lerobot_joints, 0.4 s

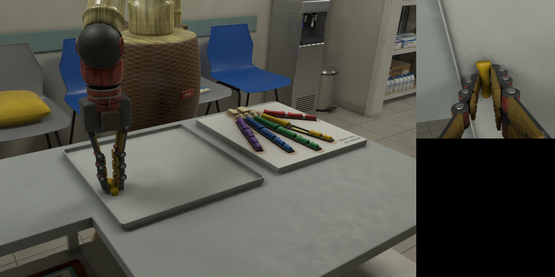R joints 51 51 23 57 0 48 -26, 500 -581 849, 0 0 -100, 42 91 0, 15. Torso joints 278. Base. Camera 1137 -1062 1289, -57 72 -40, 78 63 2
{"j1.pos": 51.1, "j2.pos": 51.0, "j3.pos": 23.2, "j4.pos": 56.8, "j5.pos": 0.2, "j6.pos": 48.4, "j7.pos": -26.4, "grip.pos": 12, "t1.pos": 278.2, "forward.pos": 0.0, "left.pos": 0.0, "turn_left.pos": 0.0}

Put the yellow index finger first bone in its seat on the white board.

{"j1.pos": 51.1, "j2.pos": 49.3, "j3.pos": 23.0, "j4.pos": 57.7, "j5.pos": 0.2, "j6.pos": 49.4, "j7.pos": -26.4, "grip.pos": 0, "t1.pos": 278.2, "forward.pos": 0.1, "left.pos": -0.1, "turn_left.pos": 0.0}
